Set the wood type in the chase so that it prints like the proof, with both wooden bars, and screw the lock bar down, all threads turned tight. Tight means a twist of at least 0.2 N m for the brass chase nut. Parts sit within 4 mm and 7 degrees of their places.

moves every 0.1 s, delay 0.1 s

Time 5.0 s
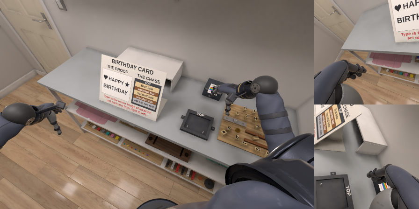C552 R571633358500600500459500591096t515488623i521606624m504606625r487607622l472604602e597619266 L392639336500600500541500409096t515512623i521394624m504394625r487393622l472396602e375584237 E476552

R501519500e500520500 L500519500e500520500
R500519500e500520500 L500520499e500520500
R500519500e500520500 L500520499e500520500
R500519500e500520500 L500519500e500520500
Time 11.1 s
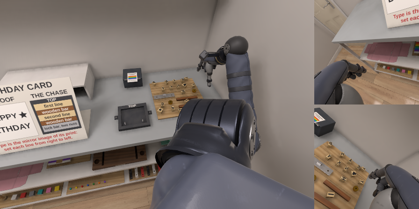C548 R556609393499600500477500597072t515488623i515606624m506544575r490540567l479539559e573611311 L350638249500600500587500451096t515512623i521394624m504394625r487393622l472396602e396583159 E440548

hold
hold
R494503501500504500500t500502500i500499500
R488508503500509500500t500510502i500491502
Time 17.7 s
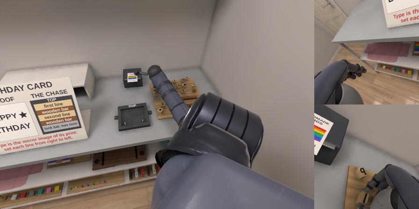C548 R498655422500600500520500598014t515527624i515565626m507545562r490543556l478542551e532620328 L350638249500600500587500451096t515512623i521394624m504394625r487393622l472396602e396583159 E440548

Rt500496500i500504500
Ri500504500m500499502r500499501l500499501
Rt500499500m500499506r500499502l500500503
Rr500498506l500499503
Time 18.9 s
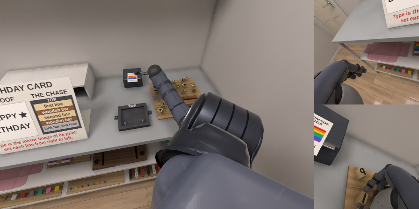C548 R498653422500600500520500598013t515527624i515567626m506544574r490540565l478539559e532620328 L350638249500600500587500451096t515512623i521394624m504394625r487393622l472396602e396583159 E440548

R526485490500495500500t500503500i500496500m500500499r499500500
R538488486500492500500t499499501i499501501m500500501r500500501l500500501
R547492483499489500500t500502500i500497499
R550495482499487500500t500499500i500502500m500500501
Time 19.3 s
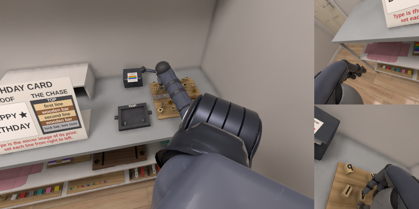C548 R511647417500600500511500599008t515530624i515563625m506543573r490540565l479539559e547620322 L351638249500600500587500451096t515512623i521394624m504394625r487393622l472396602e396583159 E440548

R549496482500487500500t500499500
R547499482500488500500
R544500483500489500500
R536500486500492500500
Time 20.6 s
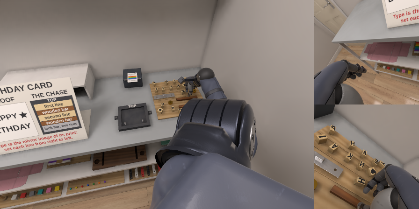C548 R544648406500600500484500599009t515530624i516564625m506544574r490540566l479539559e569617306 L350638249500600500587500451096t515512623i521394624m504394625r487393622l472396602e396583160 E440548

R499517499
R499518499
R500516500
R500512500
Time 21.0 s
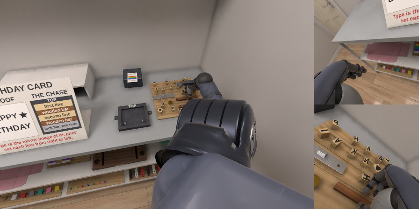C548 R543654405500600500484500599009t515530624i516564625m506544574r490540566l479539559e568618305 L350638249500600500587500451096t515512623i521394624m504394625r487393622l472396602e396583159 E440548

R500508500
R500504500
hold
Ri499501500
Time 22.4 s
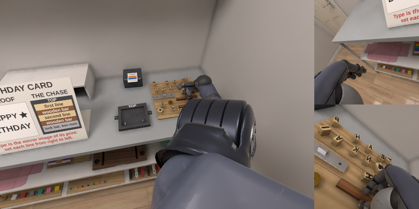C548 R543657406500600501484499599003t515535624i515562625m506544573r490540565l479539559e567619305 L351638249500600500587500451096t515512623i521394624m504394625r487393622l472396602e396583160 E440548

Rt501510497m500500497r500500497
Rm500500497r500500497l501501498
Rm500500497l500500498
Rm500500497r500500497l500500498
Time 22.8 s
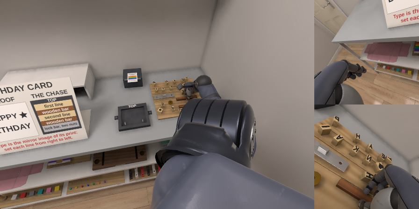C548 R544657406500600501484499599003t515535624i516561625m506544569r490540561l479540555e567619305 L350638249500600500587500451096t515512623i521394624m504394625r487393622l472396602e396583160 E440548

R500500499m500500497l500500498
R500494499m500500497r500501497l500501498
R499487500
R495477499m500500497l500501498
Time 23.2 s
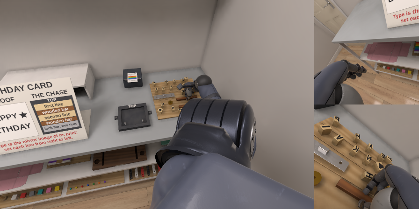C548 R543656405500600500484500599003t515535624i516561625m506544566r491540558l479540553e567618305 L350638249500600500587500451096t515512623i521394624m504394625r487393622l472396602e396583159 E440548

R488471496r499501499
R475470492
R464473488500499500500
R457478486m500501499r500502499l500501499
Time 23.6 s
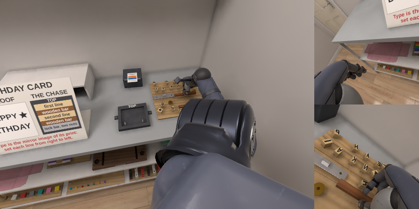C548 R535643403500600501484499599003t515535624i516561625m507544563r490541557l478541551e566618307 L350638249500600500587500451096t515512623i521394624m504394625r487393622l472396602e396583160 E440548

R455483485
R454488485499499500500
R453491485
R452494484
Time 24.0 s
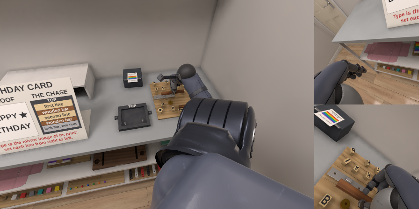C548 R515636396500600500483500598003t515535624i516561625m507545562r490543556l478542551e560620311 L350638249500600500587500451096t515512623i521394624m504394625r487393622l472396602e396583160 E440548

R452497484500499500500
R452501484
R452504484
R452508485500499501500
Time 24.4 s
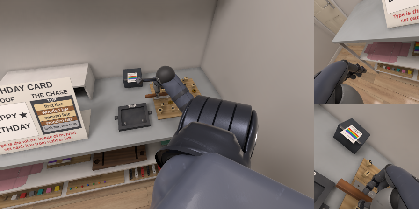C548 R494636388500600501482499598003t515535624i516561625m507545562r490543556l478542550e549624314 L350638249500600500587500451096t515512623i521394624m504394625r487393622l472396602e396583160 E440548

R454511485
R457515486
R462518487
R471518490
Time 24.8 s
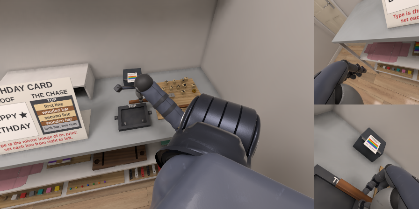C548 R474641382500600501481499598003t515535624i516561625m507545562r490543556l478542550e537627314 L351638249500600500587500451096t515512623i521394624m504394625r487393622l472396602e396583160 E440548

R481515493500499500500
R490513496
R496510499e501501499
R499506499
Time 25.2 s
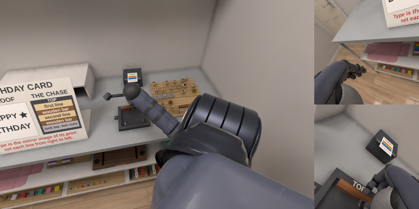C548 R466648379500600501480499598003t515535624i516561625m507545562r490543556l478542550e534628312 L351638249500600500587500451096t515512623i521394624m504394625r487393622l472396602e396583160 E440548

hold
hold
hold
R500503495
R500506491
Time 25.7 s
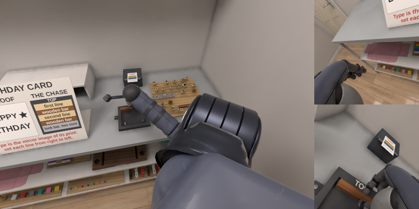C548 R466649379500600501480499598003t515535624i516561625m507545562r490543556l478542550e535628312 L350638249500600500587500451096t515512623i521394624m504394625r487393622l472396602e396583160 E440548

R500508493
R500508497
R501505499
R500502500
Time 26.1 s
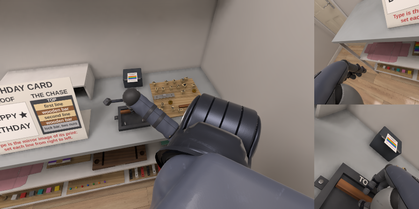C548 R466652376500600501480499598003t515535624i516561625m507545562r490543556l478542550e536629310 L350638249500600500587500451096t515512623i521394624m504394625r487393622l472396602e396583160 E440548

hold
R500500500
hold
R501502499
R501504498500501500500
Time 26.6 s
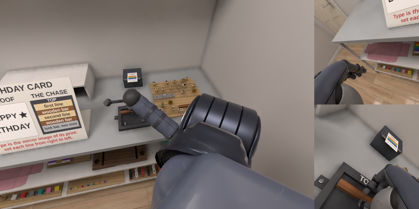C548 R466653376500600501480499598003t515535624i516561625m507545562r490543556l478542550e536629309 L350638249500600500587500451096t515512623i521394624m504394625r487393622l472396602e396583160 E440548

R500506499
R500507500
R500506500
R500505500
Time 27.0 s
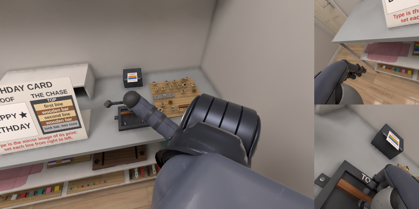C548 R466655376500600501481500598003t515535624i516561625m507545562r490543556l478542550e536629308 L350638249500600500587500451096t515512623i521394624m504394625r487393622l472396602e396583159 E440548

R500503500
hold
hold
R500500500t501505499i501495499
Rt500501500i500499500
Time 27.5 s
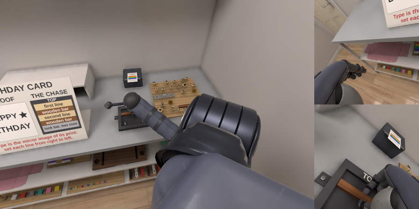C548 R466656376500600501481499598003t515535624i516561625m507545562r490543556l478542550e536629308 L350638249500600500587500451096t515512623i521394624m504394625r487393622l472396602e396583159 E440548

Rt500499500i500501500
Rt500497500i500502500
Rt500496500i500504500
hold
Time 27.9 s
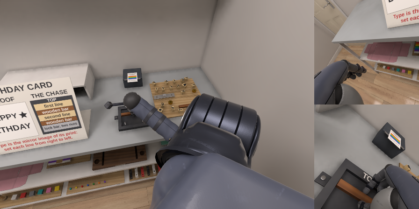C548 R466656376500600501481499598008t515531624i516564625m507545562r490543556l478542550e536629308 L350638249500600500587500451096t515512623i521394624m504394625r487393622l472396602e396583159 E440548

Rt500496500m500499504r500499504l500498503
Rm500498507l500499503
Rm500499508r500498506l501498506
Rt500499500m500500506r500500504l501499503
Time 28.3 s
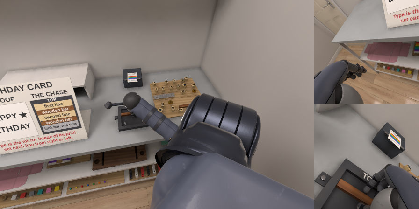C548 R466656376500600501481499598012t515528624i516566626m507543569r490541560l478540554e536629308 L350638249500600500587500451096t515512623i521394624m504394625r487393622l472396602e396583159 E440548

Rm500500505r500501503l500500502
Ri499500500m500500502r500500502l500500502
Rm500500502
Rr500499501
Rr500499501l500500502
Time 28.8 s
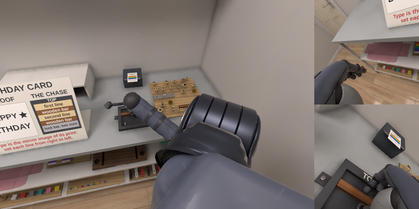C548 R466656376500600501481499598013t515527624i515567626m507543574r490541564l478539558e536629308 L350638249500600500587500451096t515512623i521394624m504394625r487393622l472396602e396583159 E440548

R500497499t500494500i500505500r500499501
R500490499r500499501
R504483503500502501500t500496500r500500501l501500500
R511478508500507501500
R520480514500513502500
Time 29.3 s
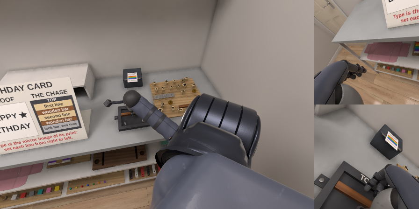C548 R467651377499600501484499599020t515522624i515571626m507543574r490540566l479540559e535629309 L351638249500600500587500451096t515512623i521394624m504394625r487393622l472396602e396583160 E440548

R528485519500520504500
R531490522500524505500
R531493521500525505500e495500502
R530495520501525504500
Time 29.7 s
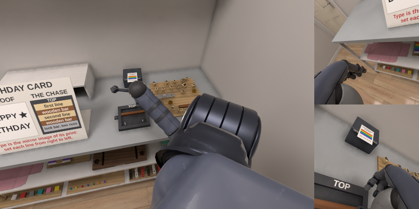C548 R478645384494600501511499599020t515522624i515571626m507543574r490540566l479540559e534629309 L350638249500600500587500451096t515512623i521394624m504394625r487393622l472396602e396583159 E440548

R529495520502525504500
R527496519502525504500
R527497518502526504500
R526498517503526504500
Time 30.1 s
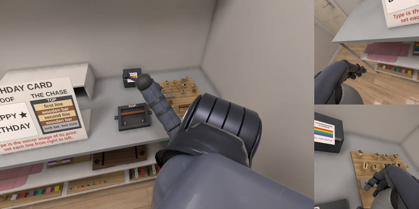C548 R492643395487599508552500585020t515522624i515571626m507543574r490540566l479540559e529629311 L350638249500600500587500451096t515512623i521394624m504394625r487393622l472396602e396583160 E440548

R525498517504525503500
R525498517504525503500e491496509
R525499517504525503500
R525499517504525502500
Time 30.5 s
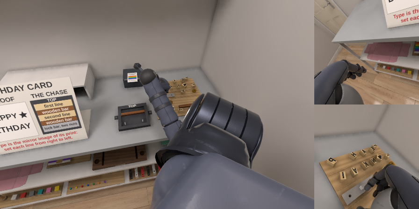C548 R503642403486597518581500559020t515522624i515571626m507543574r490540566l479540559e524628314 L350638249500600500587500451096t515512623i521394624m504394625r487393622l472396602e396583160 E440548

R525500516504525501500
R524500516505525501500
R524500517505525501500
R525501518505525501500
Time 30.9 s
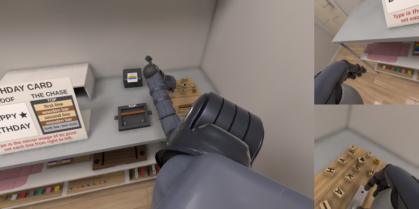C548 R514642411493595529597500524020t515522624i515571626m507543574r490540566l479540559e518625320 L350638249500600500587500451096t515512623i521394624m504394625r487393622l472396602e396583159 E440548

R526501518505525500500
R526502518505526499500e494485524
R527502519505526499500
R528503521505525499500
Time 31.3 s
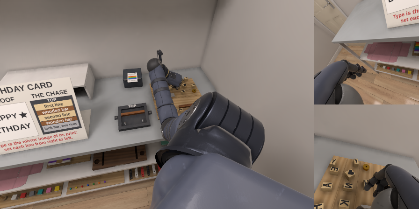C548 R526643419506593537599500484020t515522624i515571626m507543574r490540566l479540559e514618331 L351638249500600500587500451096t515512623i521394624m504394625r487393622l472396602e396583159 E440548

R529505522505524498500
R527506520504522498500
R522506516503517499500
R515506512503511499500
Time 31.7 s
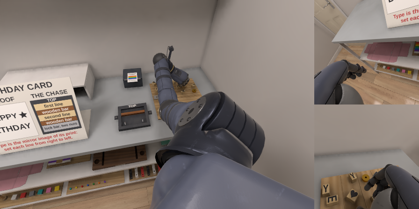C548 R539645429521590538587500451020t515522624i515571626m507543574r490540566l479540559e513605344 L350638249500600500587500451096t515512623i521394624m504394625r487393622l472396602e396583159 E440548

R509506506502506499500
R505505502500503500500
R502502501500501500500
hold
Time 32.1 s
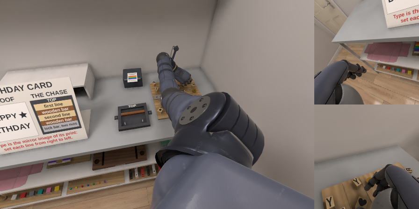C548 R543647431525589537583500444020t515522624i515571626m507543574r490540566l479540559e514601348 L350638249500600500587500451096t515512623i521394624m504394625r487393622l472396602e396583159 E440548

hold
hold
R499507500
R499514500500501500500
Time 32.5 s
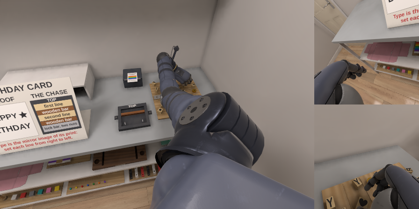C548 R543649431526589538583500444020t515522624i515571626m507543574r490540566l479540559e514601348 L350638249500600500587500451096t515512623i521394624m504394625r487393622l472396602e396583160 E440548

R500514500
R500511500
R500508499
R500506500
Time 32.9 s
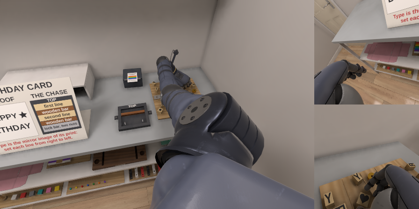C548 R543654431526589538582500443020t515522624i515571626m507543574r490540566l479540559e514599349 L350638249500600500587500451096t515512623i521394624m504394625r487393622l472396602e396583159 E440548

R500503500
hold
hold
Rt500505500i500495500
Rt500506500i500494500
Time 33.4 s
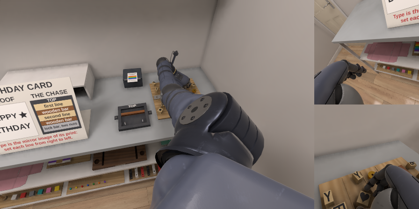C548 R542655431526589538582500443019t515523624i515570626m507543574r490540566l479540559e514599349 L350638249500600500587500451096t515512623i521394624m504394625r487393622l472396602e396583159 E440548

Ri500494500
Rt500504500i500494500
Rt500504500i500494500
Rt501503499i501496498
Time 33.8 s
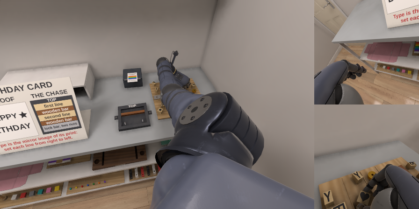C548 R543655431526589538582500443012t515527625i515565626m507543574r490540566l479540559e514599349 L350638249500600500587500451096t515512623i521394624m504394625r487393622l472396602e396583159 E440548

Rt501507498i502492497m500500498r500500498l500500499
Rt501512496i502489496m500500497r500500497l500500497
Rt501512497m500500497
Rm500500497r500500497l501500498
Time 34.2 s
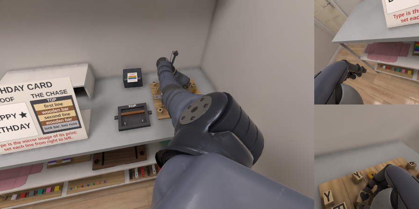C548 R542655431526589537582500443010t515528624i516564625m507543571r490540563l479540557e514599349 L350638249500600500587500451096t515512623i521394624m504394625r487393622l472396602e396583159 E440548

Rm500500497r500500497l501501498
Rm500500497l501501498
Rm500500497r500500497l500500498
R500499500m500500497l500500498
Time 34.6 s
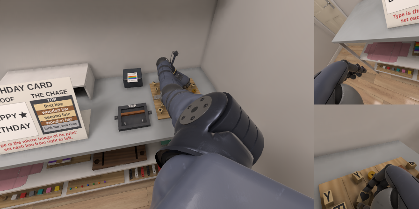C548 R542655431526589538582500443010t515528624i516564625m507544568r490540560l479540554e514599349 L350638249500600500587500451096t515512623i521394624m504394625r487393622l472396602e396583159 E440548

R500493500m500500497r500501497l500500498
R499486499500499500500
R494480495500495500500m500501498l500501498
R487477490500489500500m500501498r499501499
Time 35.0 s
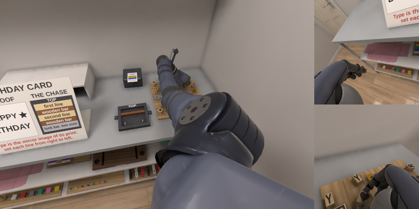C548 R541649431525589538584500446011t515528624i515564625m507544564r491541557l479541552e514603346 L350638249500600500587500451096t515512623i521394624m504394625r487393622l472396602e396583159 E440548

R480482484500482500500
R475489479500476500500
R473493478500472500500r500501499
R473494478500470499500
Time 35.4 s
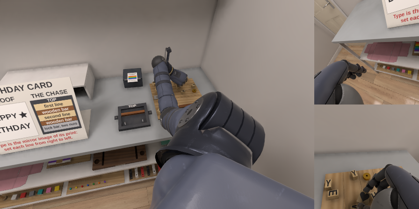C548 R531643423510589544597501478011t515528624i515564625m507545563r490542556l478541551e515619330 L351638249500600500587500451096t515512623i521394624m504394625r487393622l472396602e396583160 E440548

R474495479500469499500
R475496481500469500500e521519467
R475497482500469500500e524514471
R476498482500469500500e524511473
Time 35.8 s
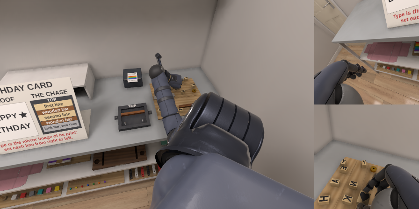C548 R518641414489589544597499525011t515528624i515564625m507545563r490542556l478541551e524628314 L350638249500600500587500451096t515512623i521394624m504394625r487393622l472396602e396583160 E440548

R476499482500469501500e525508475
R476499483500469501500e526505479
R476500483500470500500e527503483
R476500483500470500500e528500486
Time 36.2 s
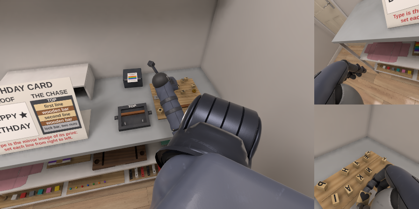C548 R508641406472589536578500562011t515528624i515564625m507545563r490542556l478541551e532630307 L350638249500600500587500451096t515512623i521394624m504394625r487393622l472396602e396583160 E440548

R476500484500469501500e529497490
R475501484500469501500e529495494
R474502483500469501500
R473503482500469501500
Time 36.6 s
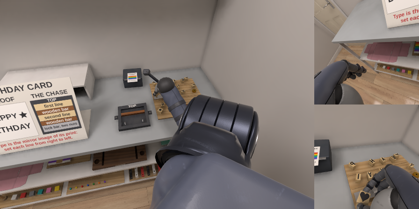C548 R495641397458589516536500593011t515528624i515564625m507545563r490542556l478541551e547628302 L350638249500600500587500451096t515512623i521394624m504394625r487393622l472396602e396583160 E440548

R472504482500470500500
R471506481500470500500
R473507483499474501500
R478507487499480501500
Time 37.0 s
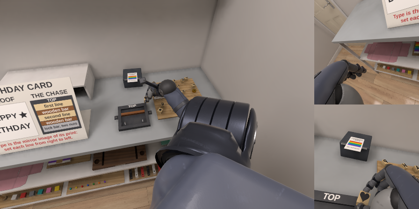C548 R482644387455589497492500600011t515528624i515564625m507545563r490542556l478541551e556624305 L350638249500600500587500451096t515512623i521394624m504394625r487393622l472396602e396583160 E440548

R486509492500488500500
R493510496500495500500
R497507499
hold
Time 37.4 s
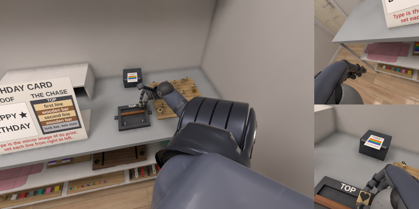C548 R478647385456589491480500598011t515528624i515564625m507545563r490542556l478541551e557623306 L350638249500600500587500451096t515512623i521394624m504394625r487393622l472396602e396583159 E440548

hold
R500499499501501496500
R499499499501502492500
R499501499501502494500
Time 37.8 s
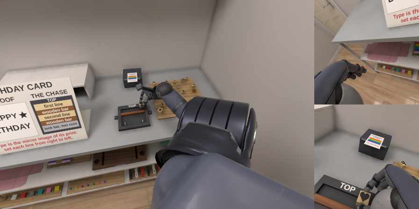C548 R478647385461592493482500598011t515528624i515564625m507545563r490542556l478541551e556624307 L350638249500600500587500451096t515512623i521394624m504394625r487393622l472396602e396583159 E440548

R500504500
R500507500
R500509500
R500511500
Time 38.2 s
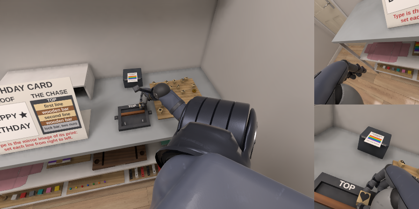C548 R478650385462592493483500598011t515528624i515564625m507545563r490542556l478541551e555624307 L350638249500600500587500451096t515512623i521394624m504394625r487393622l472396602e396583159 E440548

R500511500
R501508500
R502506501
hold
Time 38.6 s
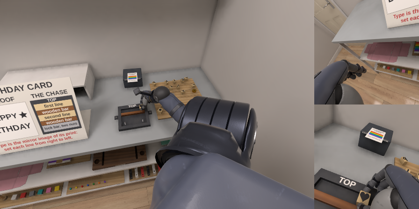C548 R478654385463592493483500598011t515528624i515564625m507545563r490542556l478541551e555625305 L351638249500600500587500451096t515512623i521394624m504394625r487393622l472396602e396583160 E440548

R501501501
hold
R500501501
hold
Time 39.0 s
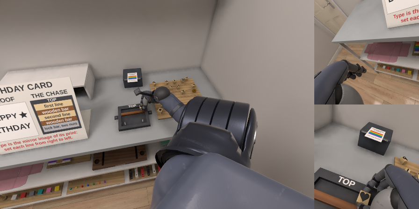C548 R478654385462592493483500598011t516528624i515564625m507545563r490542556l478541551e555625306 L350638249500600500587500451096t515512623i521394624m504394625r487393622l472396602e396583160 E440548

hold
Rt500508498i501492498
Rt500503499i500497499
Rt500499500i500501500
Rt500498500i500502500
